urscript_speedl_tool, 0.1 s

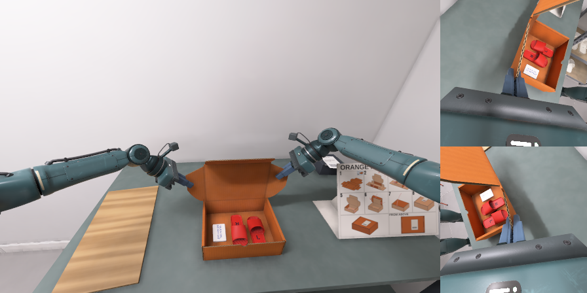R 224 401 482, -63 77 10, 20 4 98, 2. L -113 417 454, 66 72 21, 33 -3 -94, 2. Base. Head 1 30. Camera 606, 0 50 87, 100 0 0

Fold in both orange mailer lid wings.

speedl(in_tool([-0.008, -0.045, 0.001, -0.56, 0.03, 0.59]), a=5) # right
rq_move(255) # right
speedl(in_tool([-0.004, 0.052, 0.003, 0.68, 0.01, -0.53]), a=5) # left
rq_move(255) # left
set_base([0.000, 0.000, 0.00])
set_head([0.00, 0.00])
